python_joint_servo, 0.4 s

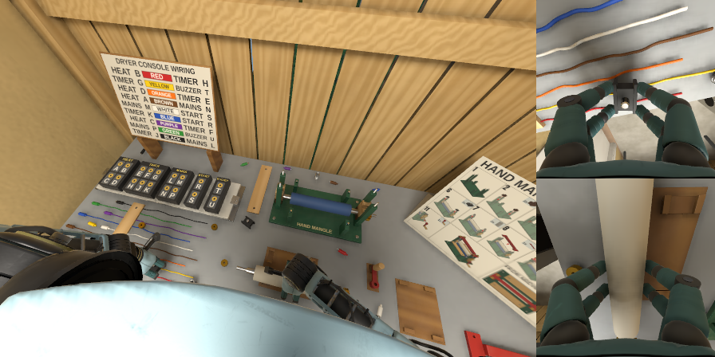R joints -2 18 -62 98 7 -81 62, 217 -39 853, 1 0 -100, 100 0 1, 42, tips 19 -29 130, 19 30 131, -19 30 131, -19 -29 131. L joints -5 82 -70 99 40 -22 124, 152 444 843, 0 0 -100, -26 -97 0, 26, tips 18 21 130, 19 -22 131, -19 -21 131, -19 21 131. Torso joints 929. Base. Camera 120 18 1617, 53 13 -84, 24 -97 0
right.servo_j([-0.036, 0.323, -1.081, 1.710, 0.114, -1.406, 1.084])
right.gripper.move(0.042)
right.move_thumb(0.019, -0.029, 0.130)
right.move_index(0.019, 0.030, 0.131)
right.move_middle(-0.019, 0.030, 0.131)
right.move_ring(-0.019, -0.029, 0.131)
left.servo_j([-0.095, 1.430, -1.221, 1.730, 0.701, -0.392, 2.164])
left.gripper.move(0.026)
left.move_thumb(0.018, 0.021, 0.130)
left.move_index(0.019, -0.022, 0.131)
left.move_middle(-0.019, -0.021, 0.131)
left.move_ring(-0.019, 0.021, 0.131)
torso.move(0.929)
base.move(0.000, 0.000, 0.000)

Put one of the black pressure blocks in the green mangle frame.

right.servo_j([0.016, 0.371, -1.016, 1.905, 0.201, -1.591, 1.048])
right.gripper.move(0.028)
right.move_thumb(0.019, -0.004, 0.122)
right.move_index(0.019, -0.010, 0.114)
right.move_middle(-0.019, -0.010, 0.113)
right.move_ring(-0.019, 0.009, 0.114)
left.servo_j([-0.112, 1.702, -1.210, 2.012, 0.691, -0.391, 2.272])
left.gripper.move(0.012)
left.move_thumb(0.018, 0.009, 0.126)
left.move_index(0.019, -0.002, 0.124)
left.move_middle(-0.019, -0.001, 0.124)
left.move_ring(-0.019, 0.002, 0.123)
